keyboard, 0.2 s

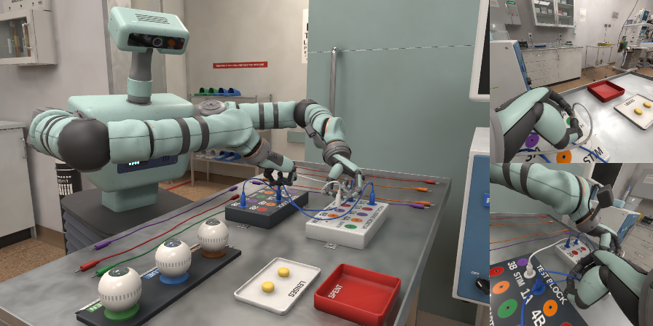R 85 247 877, 7 87 49, 99 0 -13, 0, tips 13 36 91, 17 42 92, 5 38 53. L 195 247 772, -45 72 -53, -76 0 65, 1, tips 15 -30 91, 15 -49 92, 6 -38 53. Base. Camera 1194, 0 21 98, 100 0 0

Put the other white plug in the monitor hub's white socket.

R> r4 w1 L> x1
